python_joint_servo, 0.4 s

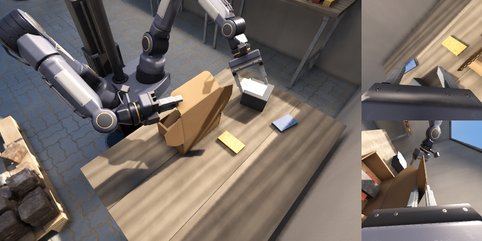R joints 0 21 -5 104 81 65 -26, 513 -59 248, 33 94 -7, 21 0 98, 15. L joints -6 18 -8 94 -8 25 123, 608 246 182, 69 -14 -71, -61 -63 -48, 80. Torso joints 444. Base. Camera 840 -350 706, -45 42 -79, 69 72 -1
right.servo_j([-0.008, 0.374, -0.085, 1.814, 1.417, 1.127, -0.446])
right.gripper.move(0.015)
left.servo_j([-0.108, 0.306, -0.147, 1.638, -0.140, 0.432, 2.151])
left.gripper.move(0.080)
torso.move(0.444)
base.move(0.000, 0.000, 0.000)

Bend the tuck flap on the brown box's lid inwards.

right.servo_j([0.088, 0.480, -0.034, 1.883, 1.580, 1.262, -1.166])
right.gripper.move(0.013)
